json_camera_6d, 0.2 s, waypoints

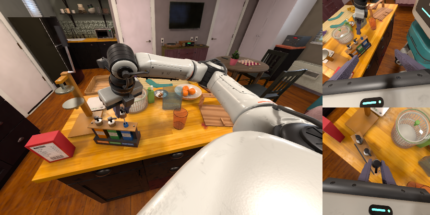R -168 22 462, -30 49 82, 72 -45 53, 30. L -301 119 156, 54 17 82, 68 49 -55, 128. Base. Head -42 40. Camera 531, 0 -77 -64
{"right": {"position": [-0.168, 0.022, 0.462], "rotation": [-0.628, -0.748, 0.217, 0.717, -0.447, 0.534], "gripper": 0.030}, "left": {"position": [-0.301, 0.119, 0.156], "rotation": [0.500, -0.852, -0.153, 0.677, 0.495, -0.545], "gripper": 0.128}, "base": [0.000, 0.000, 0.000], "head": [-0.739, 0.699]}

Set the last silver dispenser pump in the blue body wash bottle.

{"right": {"position": [-0.168, 0.042, 0.478], "rotation": [-0.628, -0.748, 0.216, 0.717, -0.447, 0.536], "gripper": 0.024}, "left": {"position": [-0.301, 0.119, 0.156], "rotation": [0.500, -0.852, -0.153, 0.677, 0.495, -0.545], "gripper": 0.128}, "base": [0.000, 0.000, 0.000], "head": [-0.738, 0.699]}
